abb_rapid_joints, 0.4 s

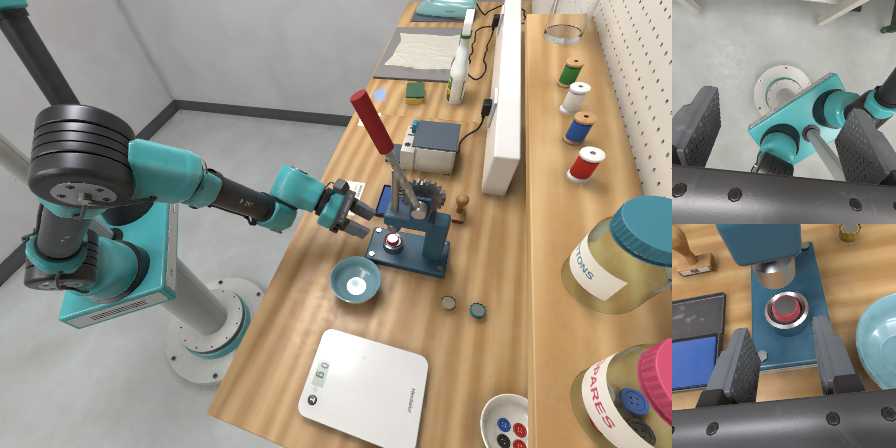R joints 7 37 117 -138 55 -35, 715 -344 974, 72 -52 -45, -58 -81 1, 45. L joints -60 -1 90 -13 83 -163, 333 36 1442, 26 -33 -91, -67 -74 7, 94. Camera 586 -786 1572, 8 61 -79, 95 -28 -12
T_ROB_R: MoveAbsJ [7.1,36.6,116.9,-137.9,55.0,-35.0], vmax, fine, tool0;
T_ROB_R: g_MoveTo 44.9;
T_ROB_L: MoveAbsJ [-59.6,-0.9,90.4,-13.4,83.1,-163.3], vmax, fine, tool0;
T_ROB_L: g_MoveTo 94.0;

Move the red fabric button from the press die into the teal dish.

T_ROB_R: MoveAbsJ [7.5,37.1,116.4,-138.3,54.9,-34.9], vmax, fine, tool0;
